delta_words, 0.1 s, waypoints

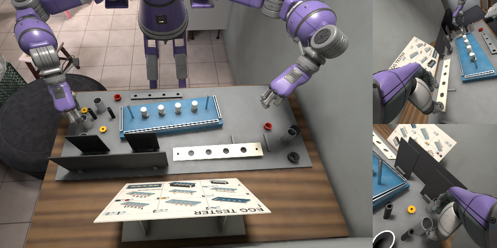R -410 681 429, 0 100 0, 31 0 -95, 44, tips 14 18 124, 24 76 125, 6 76 125, -10 40 66. L 294 563 415, 0 100 0, 82 0 57, 34, tips 15 -22 125, 23 -72 126, 6 -71 125, -10 -40 66. Base. Camera 797, 1 87 49, 100 -1 0

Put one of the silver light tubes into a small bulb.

R right 1 down 26 away 1 tipaway 0 close 1t500500500i500500500m500499500r500500500 L left 1 cw 1 close 1t500500500i500500500m500501500r500499499 B500500500
